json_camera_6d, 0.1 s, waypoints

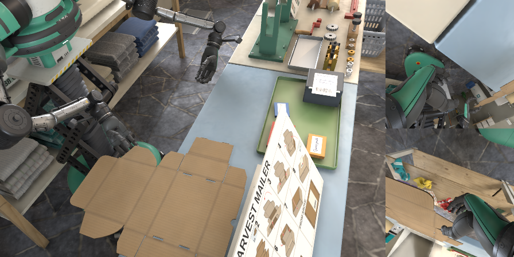R -218 75 1042, 71 47 -53, 8 68 73, 44, tips 15 18 124, 21 76 125, 4 76 125, -12 77 122, -27 79 109. L 44 -225 1282, -48 67 -57, -9 -68 -73, 50, tips 15 -14 125, 21 -79 125, 4 -79 125, -12 -80 122, -27 -82 109. Base. Camera 784, -9 -68 -73
{"right": {"position": [-0.218, 0.075, 1.042], "rotation": [-0.703, 0.557, -0.443, 0.084, 0.682, 0.726], "gripper": 0.044, "thumb": [0.015, 0.018, 0.124], "index": [0.021, 0.076, 0.125], "middle": [0.004, 0.076, 0.125], "ring": [-0.012, 0.077, 0.122], "little": [-0.027, 0.079, 0.109]}, "left": {"position": [0.044, -0.225, 1.282], "rotation": [0.872, 0.295, -0.391, -0.094, -0.681, -0.726], "gripper": 0.050, "thumb": [0.015, -0.014, 0.125], "index": [0.021, -0.079, 0.125], "middle": [0.004, -0.079, 0.125], "ring": [-0.012, -0.080, 0.122], "little": [-0.027, -0.082, 0.109]}, "base": [0.000, 0.000, 0.000]}

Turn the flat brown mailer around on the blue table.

{"right": {"position": [-0.202, 0.084, 1.030], "rotation": [-0.703, 0.557, -0.442, 0.082, 0.681, 0.728], "gripper": 0.043, "thumb": [0.015, 0.017, 0.124], "index": [0.021, 0.076, 0.125], "middle": [0.004, 0.076, 0.125], "ring": [-0.012, 0.078, 0.122], "little": [-0.027, 0.079, 0.109]}, "left": {"position": [0.044, -0.226, 1.282], "rotation": [0.869, 0.300, -0.394, -0.097, -0.677, -0.729], "gripper": 0.050, "thumb": [0.015, -0.014, 0.125], "index": [0.021, -0.079, 0.125], "middle": [0.004, -0.079, 0.125], "ring": [-0.012, -0.080, 0.122], "little": [-0.027, -0.082, 0.109]}, "base": [0.000, 0.000, 0.000]}
